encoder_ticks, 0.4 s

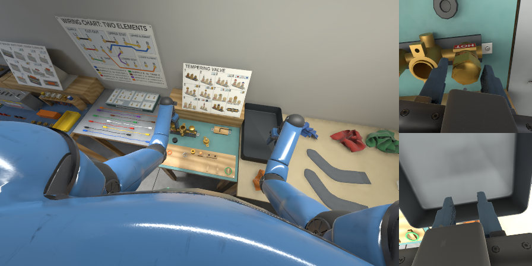R joints 18 20 87 0 -107 -18, 530 -361 141, 0 0 -100, 0 -100 0, 36. L joints 9 25 69 0 -94 154, 578 295 82, 0 0 -100, 29 96 0, 51. Torso joints 758. Base. Head 11 60. Camera 96 12 882, 49 9 -87, 19 -98 0
2251,2275,3036,2048,831,1845,36,2151,2330,2829,2047,983,3801,51,758,0,0,2048,2171,2733

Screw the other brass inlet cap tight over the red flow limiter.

2251,2274,3036,2048,831,1845,36,2151,2331,2829,2047,983,3803,29,758,0,0,2048,2170,2733
